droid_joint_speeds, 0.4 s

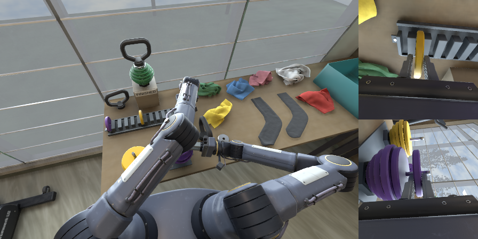R joints 80 77 52 123 15 34 -47, 356 -98 129, 25 97 -1, 0 1 100, 14. L joints -51 92 -61 41 40 59 28, 632 -142 90, 32 3 -95, -9 100 0, 22. Torso joints 531. Base. Camera 46 -15 756, 59 -9 -80, -16 -99 0

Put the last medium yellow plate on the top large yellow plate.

[0.00, 0.00, 0.00, 0.00, 0.00, 0.00, 0.00, 1.00, 0.00, 0.00, 0.00, -0.01, 0.00, 0.01, 0.00, 1.00, 0.000, 0.000, 0.000, 0.000]
